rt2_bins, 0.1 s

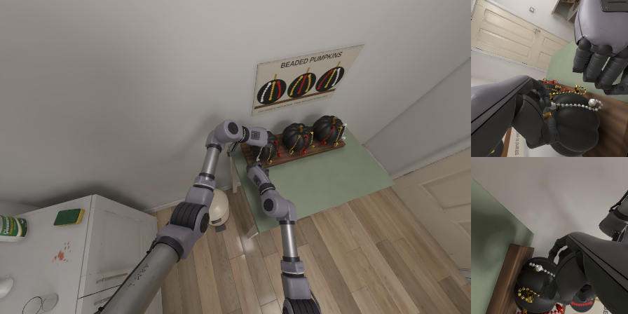R 564 -115 924, 84 -36 -41, 44 89 11, 11, tips 16 28 108, 22 65 110, 5 44 75, -11 40 66, -27 38 59. L 651 -112 989, 48 -22 -85, 20 97 -13, 10, tips 15 -28 109, 22 -62 107, 5 -43 74, -11 -40 66, -27 -38 59. Base. Head 0 60. Camera 227 0 1592, 50 0 -87, 0 -100 0

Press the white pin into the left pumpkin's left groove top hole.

0 128 128 128 128 128 128 225 128 128 128 128 128 128 128 128 128 128 128 128 128 128 128 128 128 127 128 128 128 224 128 128 128 128 128 128 128 128 128 128 128 128 128 128 128 128 128 128 128 128
